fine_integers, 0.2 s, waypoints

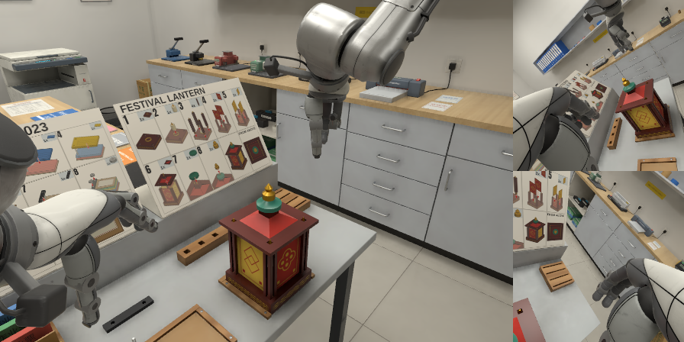R 537 -68 331, 0 0 -100, 48 -88 0, 60, tips 12 13 134, 26 89 136, 6 89 135, -11 43 71. L 522 353 304, 17 -29 -94, -48 81 -34, 104, tips 9 10 133, 25 -112 135, 6 -113 135, -11 -113 131. Base. Camera 187 463 584, 63 -64 -45, -72 -69 -2
53695,-6843,33104,-30421,-7695,32,5965,1242,1292,13383,2589,8858,13554,637,8895,13545,-1106,4331,7128,52177,35253,30370,-7891,29038,-5075,10370,876,1001,13306,2487,-11242,13486,647,-11268,13529,-1136,-11323,13130,0,0,0

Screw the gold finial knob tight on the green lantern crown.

done
